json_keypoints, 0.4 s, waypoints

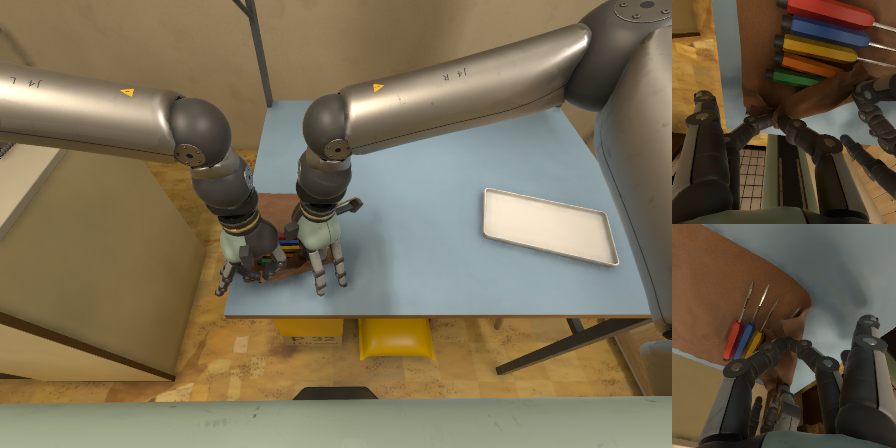R 429 51 37, -1 17 -99, -82 -57 -9, 0, tips 0 -5 145, 23 87 142, 0 6 148, -23 78 145. L 383 131 43, -12 -7 -99, 13 -99 6, 0, tips 0 0 143, 23 -84 143, 0 -16 145, -23 -86 142. Base. Camera 127 0 574, 57 -1 -82, -1 -100 0
{"right": {"points": [430.2, 31.6, 155.4, 437.2, 57.1, 37.9, 420.8, 45.8, 36.2], "thumb": [0.0, -4.8, 145.0], "index": [23.0, 86.7, 141.5], "middle": [0.0, 5.8, 148.0], "ring": [-23.0, 77.5, 145.0]}, "left": {"points": [397.0, 140.2, 161.7, 384.0, 121.4, 43.5, 381.3, 141.1, 42.3], "thumb": [0.0, 0.4, 142.7], "index": [23.0, -83.6, 143.3], "middle": [0.0, -16.5, 144.7], "ring": [-23.0, -86.4, 141.7]}, "base": [0.0, 0.0, 0.000]}

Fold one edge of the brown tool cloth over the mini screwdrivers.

{"right": {"points": [429.8, 30.9, 159.5, 436.6, 56.3, 41.9, 420.3, 44.9, 40.2], "thumb": [0.0, 21.2, 127.9], "index": [23.0, 89.0, 140.0], "middle": [0.0, -35.2, 117.0], "ring": [-23.0, 77.6, 144.9]}, "left": {"points": [397.0, 140.3, 161.7, 384.0, 121.4, 43.5, 381.3, 141.2, 42.3], "thumb": [0.0, -21.2, 128.1], "index": [23.0, -88.2, 139.2], "middle": [0.0, 18.1, 125.1], "ring": [-23.0, -89.0, 139.4]}, "base": [0.0, -0.1, 0.000]}
